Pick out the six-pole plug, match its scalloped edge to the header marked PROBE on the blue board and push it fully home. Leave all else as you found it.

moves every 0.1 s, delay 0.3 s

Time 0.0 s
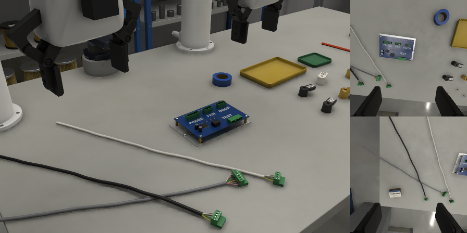C532 R474549353500600500572500569089e372477384 L539555412500600500572500569089e522466514

hold
R502501501500503500500 L502500502
R505502504499507501495 L505500505
R511504509498515502500 L512500511
R517506514497523503491 L518500517
R523509518497531504500 L524500523
R527512521498538505495 L528500528
R530514521499541505500 L533500531
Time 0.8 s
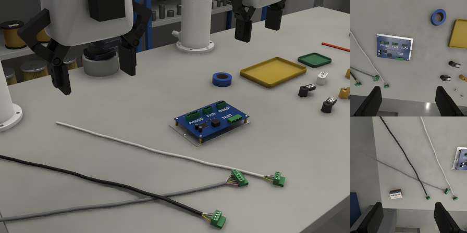C532 R477551355498600498581502558082e375475385 L542555415500600500572500569089e522466516

R530515521501541505493 L533500532
R531515519504540504500 L533501533
R530516517506538503493 L533499532
R530517513508536499500 L531499530
R530519511510533496494 L527500526
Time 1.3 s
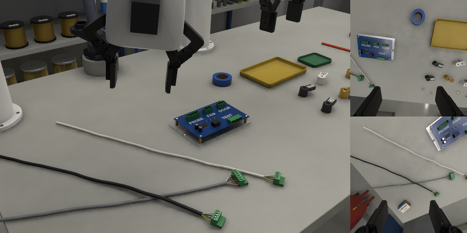C532 R491557366488599502599512496070e400466400 L557555430500600500572500569089e521464525

R529522506511532493500e536513516 L520501520
R530523505512529490494e526511507 L514500513
R528524500512527487500 L507500507
R527524497511525483493
R528525496510523480500
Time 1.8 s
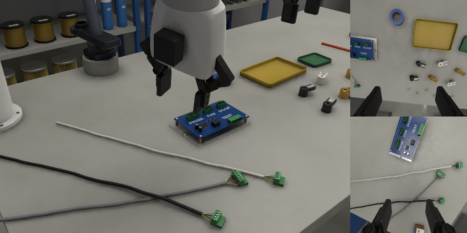C532 R506567372498598522581515443060e427470421 L570555442500600500572500569089e519464532

R527526493509523478494
R525527489508522476500
R523528489507520476497e517510494
R519528489504517478500
R515526492503514483500
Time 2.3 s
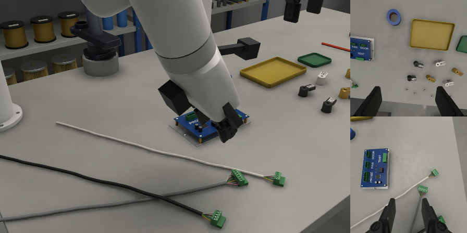C532 R520579370537587532554508416046e435473419 L572555444500600500572500569089e519464532

R509520493501509488500
R505514496500505493500
R502508498
hold
R500500500500500499500
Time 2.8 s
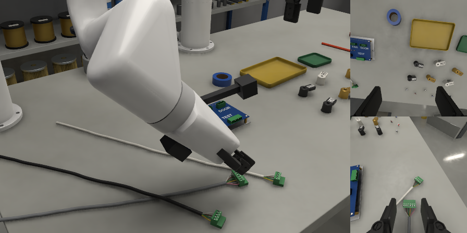C532 R528591366566571525535501406044e444479417 L572555443500600500572500569089e519464532

hold
hold
R501502501500500500497
R501505501500500500494
R502510502
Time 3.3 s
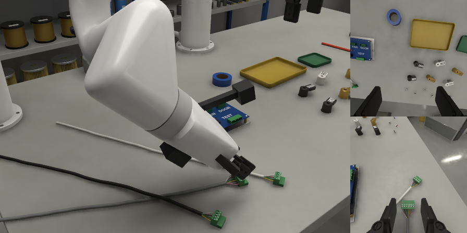C532 R528593366568570524534500406044e446480416 L572555444500600500572500569089e519464532

R502513501500500500495
R502514501
R501512500
R501509500
R501506501
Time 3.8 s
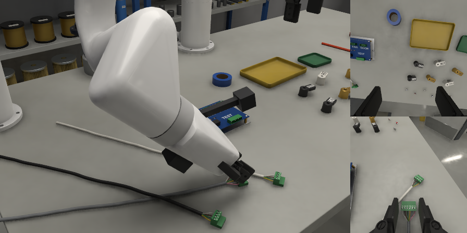C532 R529597366567570524534500406036e448482416 L572555444500600500572500569089e519464532

hold
hold
hold
R499500500500500500464
hold
hold
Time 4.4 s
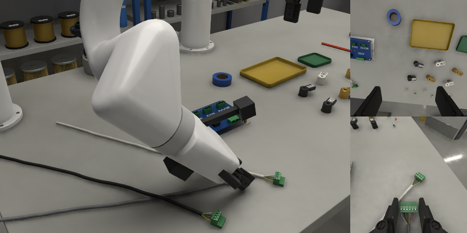C532 R529600366568570524534500406036e451485416 L572555444500600500572500569089e519464532

hold
hold
hold
hold
hold
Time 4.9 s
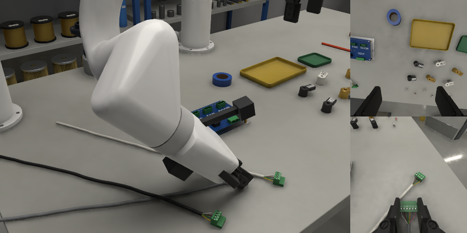C532 R529600366568570524534500406030e451484416 L572555444500600500572500569089e519464532

R502496500
R505492501
R514485504
R525482509
R540480514499499501500e503503512
R550481518498499502500e509509515
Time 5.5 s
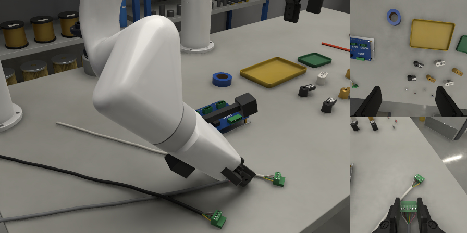C532 R530598366568570524534500406030e450484416 L572555444500600500572500569089e519464532

R556479520498499503500e511512515
R556473519497500504500e510512514
R552464518495499506500e507509514
R544456517493498509500e504506515
R531446515489496514500e500503516
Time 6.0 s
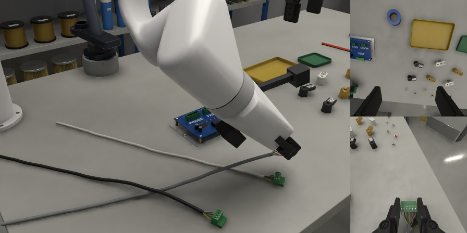C532 R552588374565572524535500406030e452486421 L572555443500600500572500569089e519464532

R518439515485493519500e499503517
R505435515480492524500e500504516
R494436512477492527500e504508512
R484442514477495528500e507511509
R474451517478499528500
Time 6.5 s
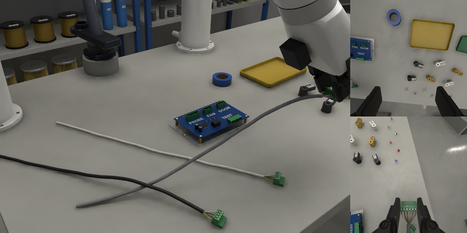C532 R569563382546588514543492410030e454489429 L572555444500600500572500569089e519464532

R463467523480506528500
R454481527483513528500
R448496528487520528500
R446504526492526527500
R449516522498534524500
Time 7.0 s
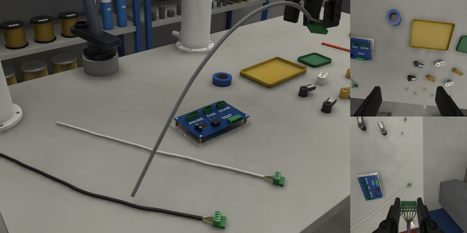C532 R558539391503598480550481415030e456493435 L572555443500600500572500569089e519464532

R451527518503541521500
R455536513508547517500e513514483
R459539511511550512500e502502494
R462544509512552508500e493491506
R465547507512548505500e487485512
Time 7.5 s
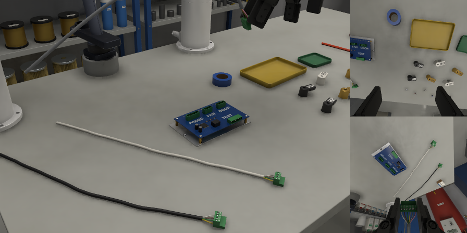C532 R534544403455588485506486401030e462501433 L572555444500600500572500569089e519464532

R472553506510540501500e488488516
R479557504507531499500e492496516
R487558503504523498500e497503514
R491555501502516498500e502508510
R495544500501510498500e504510507
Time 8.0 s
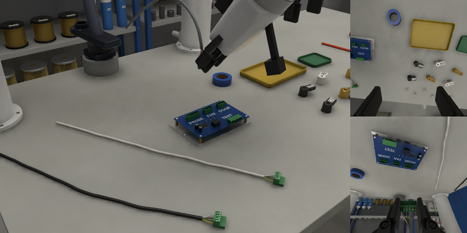C532 R518568407455581538435499424030e459499436 L572555444500600500572500569089e519464532

R497532501501506498500
R499520500
R500511499
R500505500
hold
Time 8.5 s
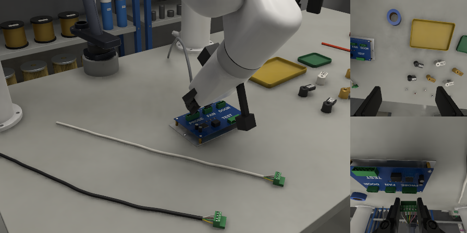C532 R514590408467580549420503440030e460502440 L572555443500600500572500569089e519464532

hold
hold
hold
hold
hold
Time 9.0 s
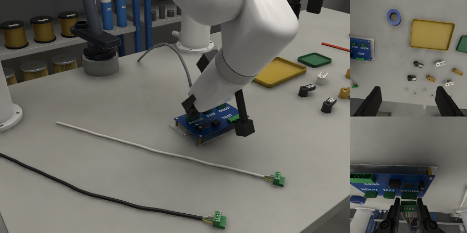C532 R514592407467581549420504441030e460503440 L572555444500600500572500569089e519464532

hold
hold
R500501500500500501500
R500502500501500501500
R500504500
R500503500501500501500
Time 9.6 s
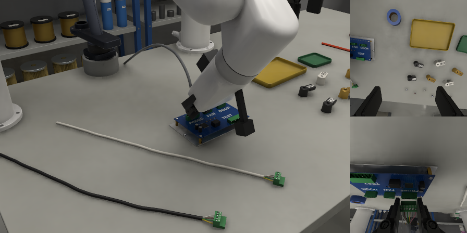C532 R514592407467581549420504441030e460503440 L572555444500600500572500569089e519464532

R500503500502500503500
R499502500504500505500
R499504499506500505500
R499505499508500504500
R499506500507500502500
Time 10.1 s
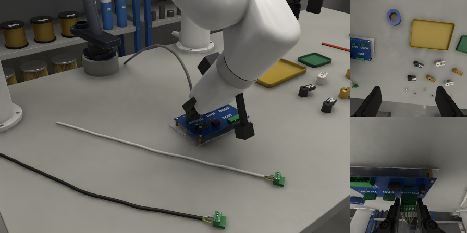C532 R514593408465579551420503440030e462504439 L572555444500600500572500569089e519464532

R498507501505500501500
R499506502498500505500
R500506502494500509500
R499506502497499503500e502506505
R498506501504500494500e498498504
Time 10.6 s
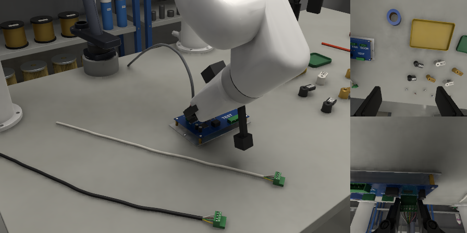C532 R514594407461571559419505441030e465508432 L572555444500600500572500569089e519464532

R498506501501500497500
R499505502495500506500
R499505502495500505500
R498505502501500498500
R498505501
